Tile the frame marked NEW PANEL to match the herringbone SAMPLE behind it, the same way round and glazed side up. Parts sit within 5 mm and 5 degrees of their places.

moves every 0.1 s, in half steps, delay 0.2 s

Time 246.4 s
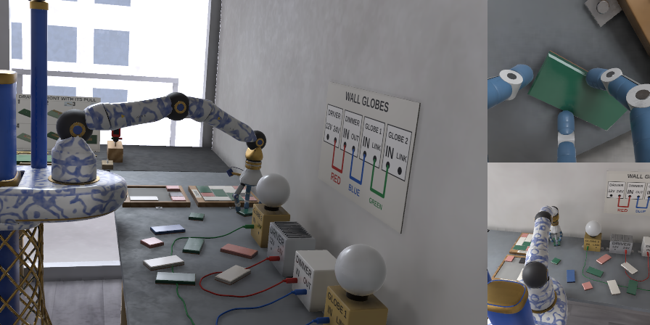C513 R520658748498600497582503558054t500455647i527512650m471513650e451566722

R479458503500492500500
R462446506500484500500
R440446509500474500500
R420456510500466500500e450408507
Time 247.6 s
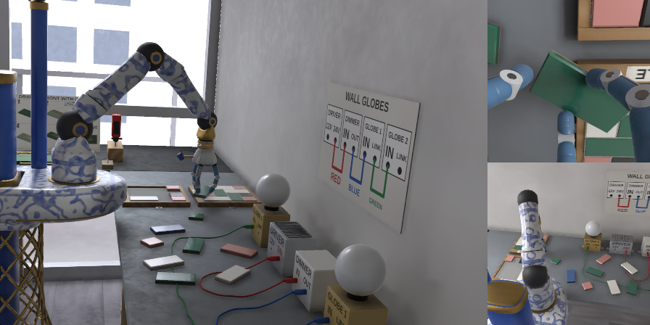C513 R470644756500600497519503598054t500455647i526512650m471513650e424524722

R398510517499456502500
R413514515499462502500
R433514514499470502500
R454514509499478502500
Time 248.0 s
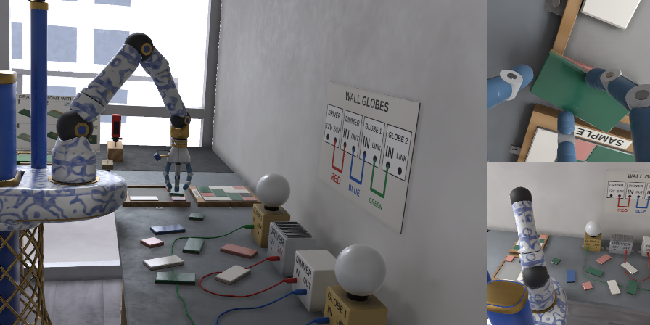C513 R450646760501600497488504599054t500455647i526512650m471513650e417520723

R473512505501488503500
R488508503
hold
R500500500500500500500
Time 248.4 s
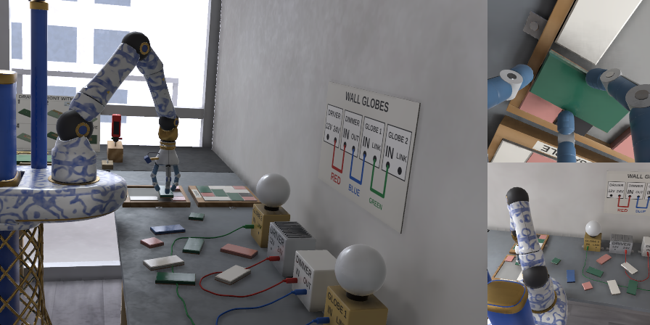C513 R441649762501600497475503597054t500455647i526512650m471513650e414519725

hold
hold
R497500501493500497500
R496504503487500494500
R496504505487500494500
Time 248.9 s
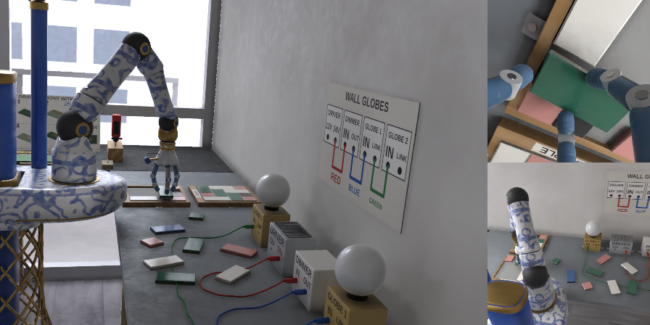C513 R441649762502600495475506597054t500455647i526512650m471513650e414520727

R496504503491502496500
R498510499
R500516500498500499500
R500512500
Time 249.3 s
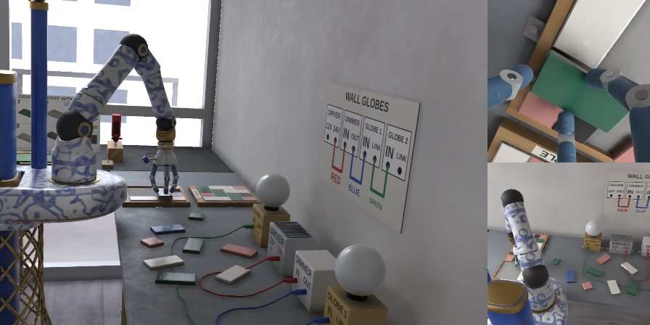C513 R440650763505599488476513596054t500455647i526512650m471513650e412521731

R501506498
R500502496
hold
hold
